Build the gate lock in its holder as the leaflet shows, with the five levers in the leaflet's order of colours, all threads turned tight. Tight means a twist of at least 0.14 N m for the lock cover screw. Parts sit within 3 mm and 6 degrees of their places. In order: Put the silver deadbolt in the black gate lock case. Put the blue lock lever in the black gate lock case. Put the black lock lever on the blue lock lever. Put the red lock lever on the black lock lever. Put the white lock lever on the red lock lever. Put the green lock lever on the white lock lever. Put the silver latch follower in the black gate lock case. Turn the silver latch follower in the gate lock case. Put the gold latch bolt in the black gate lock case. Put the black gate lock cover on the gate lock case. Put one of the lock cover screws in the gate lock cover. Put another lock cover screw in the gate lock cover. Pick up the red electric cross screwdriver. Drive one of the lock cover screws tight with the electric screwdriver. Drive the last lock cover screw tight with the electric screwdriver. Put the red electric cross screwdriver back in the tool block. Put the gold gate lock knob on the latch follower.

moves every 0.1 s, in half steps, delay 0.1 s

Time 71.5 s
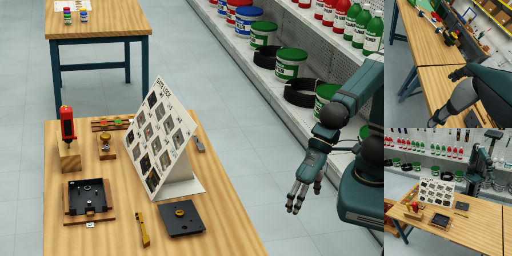C529 R584712543501600499432500427096t515488623i521606624m504606625e659645631

hold
R500496500
R500490500e500490500
R500480500e500478500
R500468500e500466500
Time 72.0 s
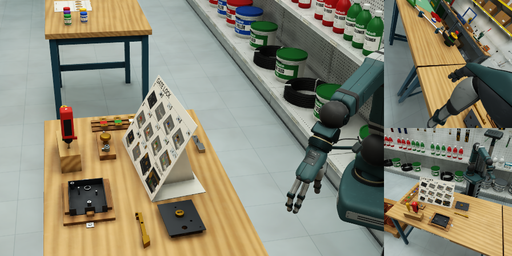C529 R584711543501600499432500427096t515488623i521606624m504606625e659644631

R500460500e500460500
R500452500e501458502
R500448500e501458502
R500452500e501458502
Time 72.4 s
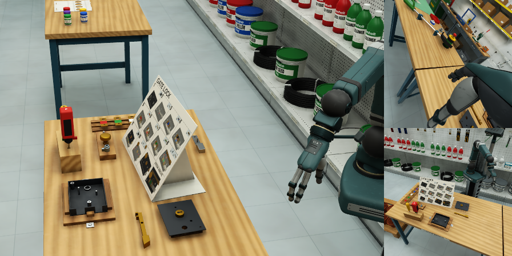C529 R584702543501600499432500427096t515488623i521606624m504606625e659636631

R501456502e500458500
R501460502e500458500
R500458500e500458500
R500460500e500458500
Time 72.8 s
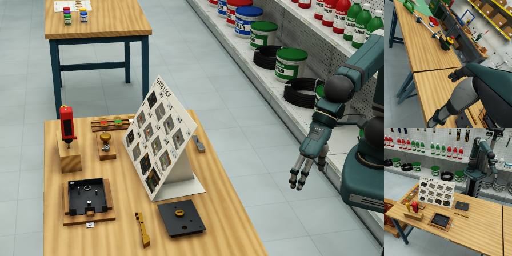C529 R584692543501600499432500427096t515488623i521606624m504606625e660627631

R500458500e500458500
R500456500e500458500
R500458500e500458500
R500458500e500458500
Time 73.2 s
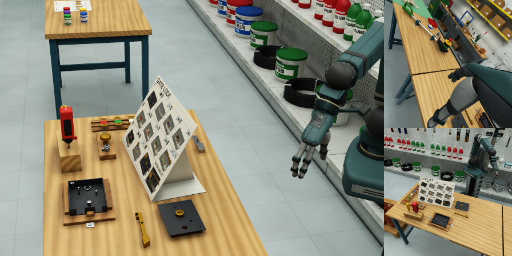C529 R584683543501600499432500427096t515488623i521606624m504606625e660618631

R501458502e500458500
R501460502e500458500
R500462500e500458500
R500458500e500458500
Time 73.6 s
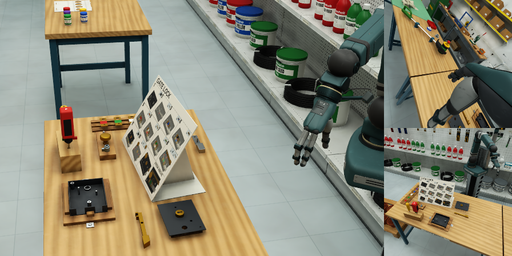C529 R584674543501600499432500427096t515488623i521606624m504606625e660609631

R500454500e500458500
R500456500e500458500
R500458500e500458500
R500460500e500458500
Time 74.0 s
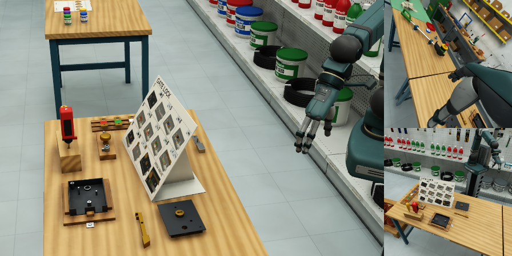C529 R584664543501600499432500427096t515488623i521606624m504606625e660598631

R500462500e500458500
R501468502e499458498
R500478500e499466498
R500488500e499482498
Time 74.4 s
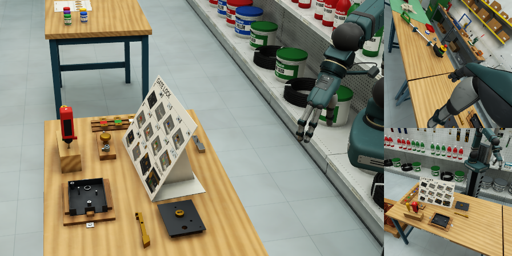C529 R584657543501600499432500427096t515488623i521606624m504606625e659591631

hold
hold
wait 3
Ri499500500m500491500
Ri497500500m500470494
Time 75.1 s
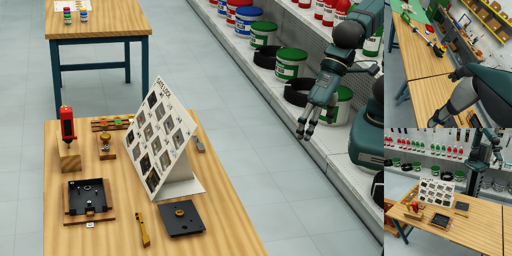C529 R584657543501600499432500427096t515488623i521606624m504606625e659589631

Ri495500500m501447474
Ri495500500m502448453
Rm502468456
Rm501489473
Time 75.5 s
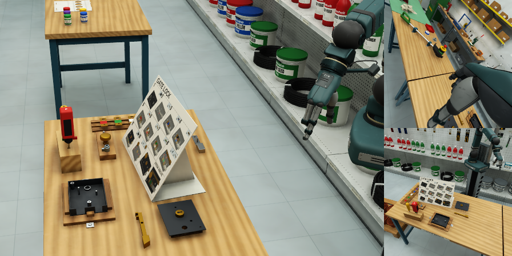C529 R584657543501600499432500427072t515488623i516605624m506546584e659589631

hold
Rm500499497
hold
R499500503t500505502i500490502
R494500516501502502500t500512502i500483502
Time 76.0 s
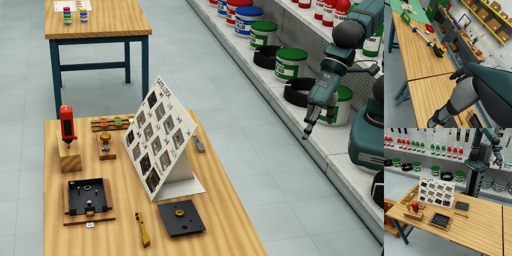C529 R584657543501600499432500427072t515488623i515605624m506543574e659589631

R486500534501504502500t500512501i500484501
R476498567502508504500t500512500i500489500
R467498597502512506500i500490500
R464500615505516507500i500488500
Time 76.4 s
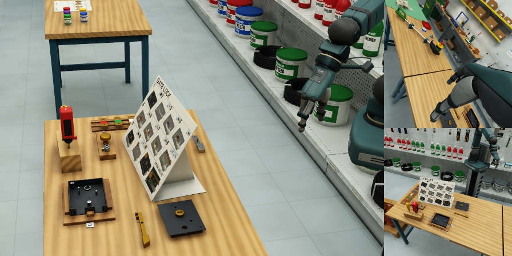C529 R579657555498600501427499431046t515504626i515585626m506543574e664588636

R465500622507516506500t500502498i500490500
R464500624508516508500t500509500i500495500
R462500625508516508500t500512500i500498500
R460500626509518507500t500511500
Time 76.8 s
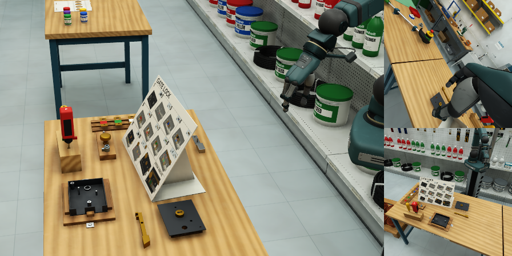C529 R572657580493600505420498440034t515511625i515576626m506543574e672588642

R458500627509518507500t500502499i500494499
R457500627509520507500t501514498i502481496m500500498
R457500629511520506500t500503500i500496500m500501500
R464500629511518506500t501518497i501488497m500500498
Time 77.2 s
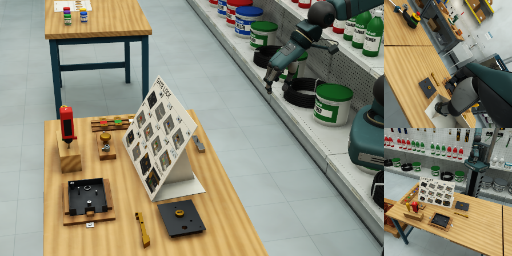C529 R565657602490599512413497451020t516520624i516565624m506543573e676589642

R468500629511518506500t499497501i498511502m500500501
R476502632513520505500m500500501
R479508633512520503500
R477524629512518503500
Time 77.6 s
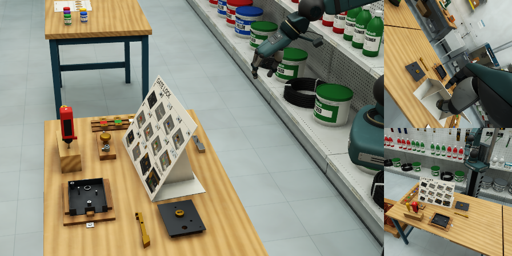C529 R559657628489597521407497463022t515521624i515573625m506543574e677589640

R472542623512518503500t500498500
R464562609510514502500i500501500
R453578594509512501500
R447592579507510501500
